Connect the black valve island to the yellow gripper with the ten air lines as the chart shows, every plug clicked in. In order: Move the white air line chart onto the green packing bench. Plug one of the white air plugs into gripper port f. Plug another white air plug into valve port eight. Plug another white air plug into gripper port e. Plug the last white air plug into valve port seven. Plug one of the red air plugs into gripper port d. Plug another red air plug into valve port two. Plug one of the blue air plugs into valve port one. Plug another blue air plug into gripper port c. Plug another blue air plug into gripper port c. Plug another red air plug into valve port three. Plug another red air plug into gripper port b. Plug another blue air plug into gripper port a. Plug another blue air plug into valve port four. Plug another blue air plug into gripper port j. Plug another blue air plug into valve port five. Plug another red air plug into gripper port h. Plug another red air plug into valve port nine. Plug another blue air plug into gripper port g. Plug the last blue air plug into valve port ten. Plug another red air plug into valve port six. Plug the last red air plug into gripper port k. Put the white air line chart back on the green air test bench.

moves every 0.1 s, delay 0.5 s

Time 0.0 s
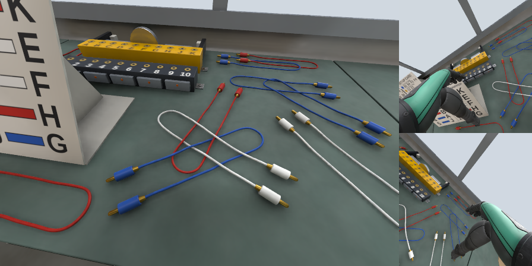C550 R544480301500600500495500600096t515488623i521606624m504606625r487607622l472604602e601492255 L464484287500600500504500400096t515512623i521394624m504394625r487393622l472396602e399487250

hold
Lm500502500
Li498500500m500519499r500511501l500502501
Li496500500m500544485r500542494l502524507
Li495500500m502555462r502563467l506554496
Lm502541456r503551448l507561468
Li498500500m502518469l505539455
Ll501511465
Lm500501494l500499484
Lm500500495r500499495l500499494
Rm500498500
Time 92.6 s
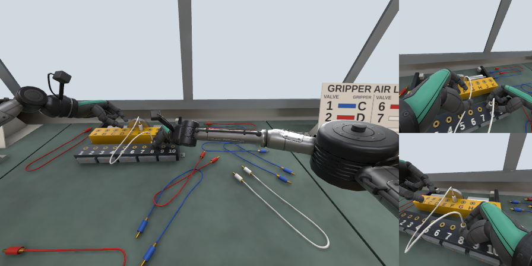C536 R453592358431572500496496600001t517536624i516559625m507545563r490543556l478542551e562544296 L426570363567574503504500400016t515475624i515432626m506456574r490460566l479461559e380549256

R511471500500500498500t497489500i499509500m500499507r500497504e510478499 L506489493500504519500
R522462501500500493500t498493501i500506501m499500505r500498506l501498506e514465497 L519492490500507516500
R532456503499500487500i500501500m499500503 L529494487500509514500
R533455503499499479500m500500502l500500503 L534497485501510513500
R530458501498498474500t499501500m500500502r500500502l500500502 L536497484501510512500
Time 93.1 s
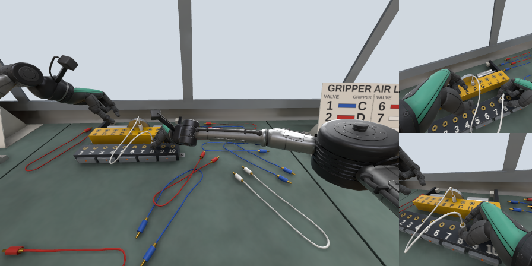C536 R453592358431572500496496600005t518533624i516561625m507545563r490543556l478542551e563543296 L421564362543590501504500400018t515476624i515431626m506456574r490460566l479461559e380542258

R530465499499494474500m500500502r500500502 L536498484501510511500
R532473498501489476500m500500502r500500502 L537499485502510511500
R535484498503482480500m500500502r500500502l501500501 L541500485502509510500
R537491496504477483500m500500502e520495493 L543499484502509510500e512493514
R537496494505474485500m500500502e525498492 L545500485503509510500e515492516
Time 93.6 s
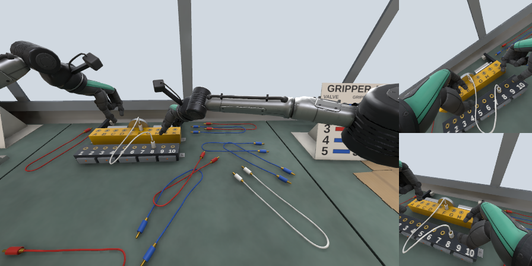C536 R468571359449586499495498600018t516524624i515569625m506544569r490540563l478540557e568522293 L432561356512599499489500401018t515476624i515431626m506456574r490460566l479461559e383538262

R537497492506473486500m500500502 L547500485503509510500e519493519
R537499491507473488500 L548502485503509510500e524494522
R537500490508473488500 L549504486503509509500e526494522
R538501489509473489500 L550507487504508509500
R538502488510473490500 L549510487504508509500
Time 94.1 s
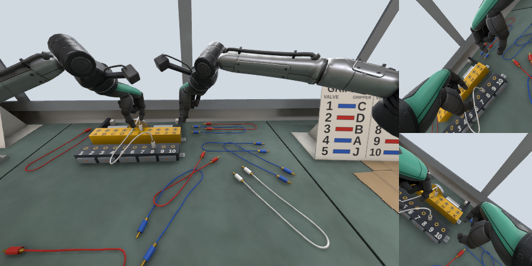C536 R487561358486599495465499594017t515524624i515569625m506544572r490540566l479539559e576516289 L452560348493600503472500404018t515476624i515431626m506456574r490460566l479461559e389536269

R539505488511473491500 L549511487505509509500
R539509487512473492500 L549512487505509508500
R540514487513474494500e535517473 L548513487505508508500e537495516
R541517488513474495500e534518469 L547514488505508508500
R542519488514473496500e531519467 L545515488506509509500
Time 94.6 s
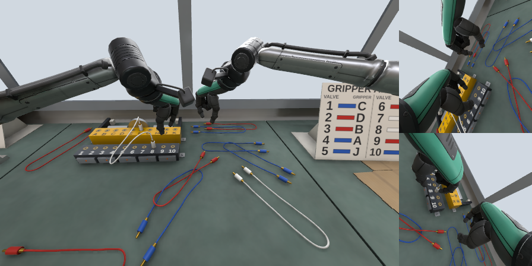C536 R506560353505600507427499569017t515524624i515569625m507544574r490540566l479539559e589519284 L475562341477597510458500409018t515476624i515431626m506456574r490460566l479461559e400533279

R541522488514473497500 L544518487507510509500
R538524489514473499500 L542521488507510508500
R535528490514473501500 L540524488508510508500
R531531491514473502500 L537526490509511509500
R528533492514473503500 L535529490509511509500
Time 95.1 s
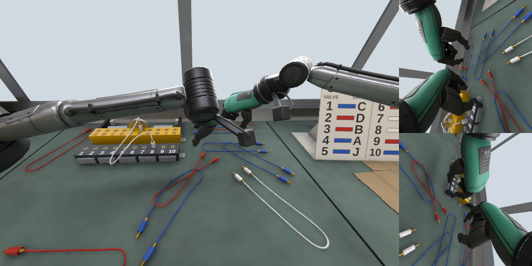C536 R529567347506593537402498521017t515524624i515569625m507544574r490540566l479539559e611530267 L503570335464590525443500418018t515476624i515431626m506456574r490460566l479461559e424532290

R522534493513475504500 L530531492508510508500
R516533495511477504500 L524531494508510507500e523522499
R509527497508482503500 L516525497507508505500e513527498
R504518498506488502500 L508518498505505503500e506524498
R501508499503494501500 L503508499e501513499
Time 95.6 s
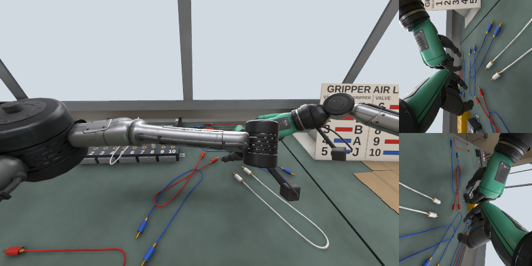C536 R547581342480579558405498470017t515524624i515569625m507544574r490540566l479539559e620540252 L524582330456577545428500430018t515476624i515431626m506456574r490460566l479461559e445535292

hold
L500499500
hold
hold
hold
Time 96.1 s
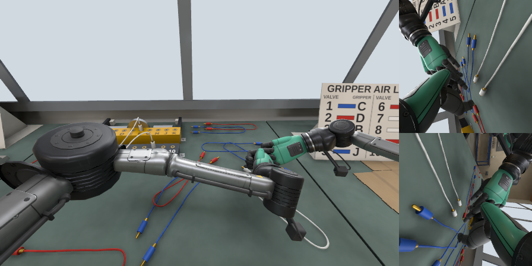C536 R552593340457568560419499442017t515524624i515569625m507544574r490540566l479539559e620544252 L534594328455567559420499440018t515476624i515431626m506456574r490460566l479461559e452544291

R500504501501499500500 L499509500500501500500e498511499
R500507502 L498518499e497522497
R500506501500499500500 L498522499e497527496
L499519500e499526495
L500516500e499521495
R500499500 L500511500e500514496
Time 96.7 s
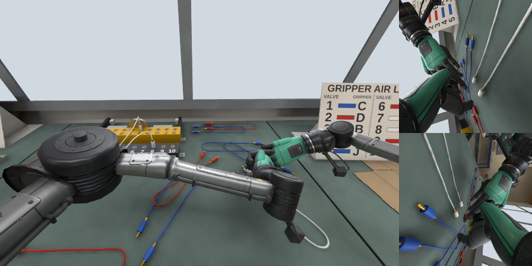C536 R552594340455567559420499441017t515524624i515569625m507544574r490540566l479539559e620545252 L534595328456567560419500441018t515476624i515431626m506456574r490460566l479461559e452547291

Le500508498
hold
hold
hold
Lt500495500i500506500
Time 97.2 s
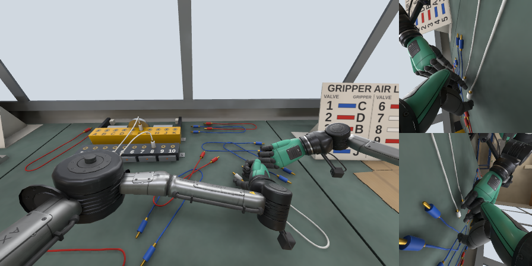C536 R552596341454567559420499439017t515524624i515569625m507544574r490540566l479539559e619545253 L533604328456567560419499441018t515476624i515431626m506456574r490460566l479461559e451557289

Le499505498
Lt501495500i501507500
Lt501495500i501508499
Li501508499
Lt501496500i501507499
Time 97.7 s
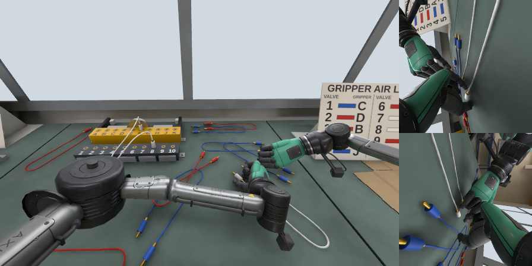C536 R552596341455567559420499440017t515524624i515569625m507544574r490540566l479539559e619545253 L534605328456567560419500441017t514476624i515431626m506456574r490460566l479461559e451559288

Lt501496500i501506500
Lt501496500i501506500
Lt500499499i500503499
Lt501493498i502508497m500500499r500500499l500500499
Lt501487496i502514495m500500497r500500497l501500497
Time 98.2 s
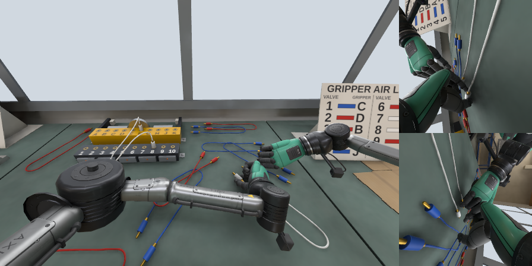C536 R552596341455567559420499440017t515524624i515569625m507544574r490540566l479539559e619545253 L534605328456567560419500441006t515469624i515439626m506456574r490460566l479461559e451561288

Lt502485495i503517493
Lm500500497r500500497l501499497
Lt501485495i503517493m500500497r500500497l501500498
Li503517494m500500497l500500498
L499501499m500500497r500500497l500500498
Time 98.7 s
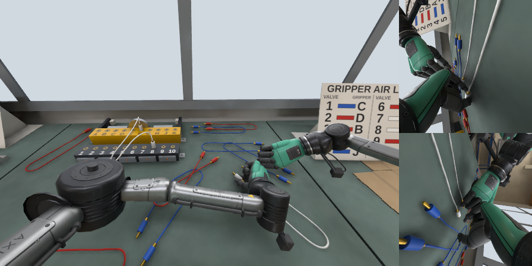C536 R552596341455567559420499440017t515524624i515569625m507544574r490540566l479539559e619545253 L534605328456567561419500441003t515467624i516441626m506456574r490459565l479461559e451561288

hold
Lt502485495m500500497r500499497l500499498
hold
hold
R490504493 L494491495m500500497r499499498l500499499e493508498
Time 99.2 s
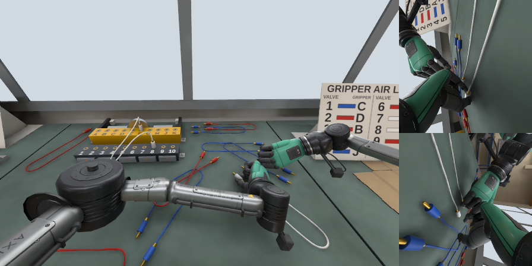C536 R552596341455567559420499440017t515524624i515569625m507544574r490540566l479539559e619545253 L534605328456567560419500441002t515466624i516441626m506456569r490460560l479461554e451561288

R480508486500499500500 L488482491e487509498
R478513483 L483478489t501487496i502514495m500500497l500499499
R482516485 L482480487t502486495i503516494r500499499
R490517491 L489488492t502485495
R497514497 L496496497
R500508500 L500499500t501487496i501514495m500499500
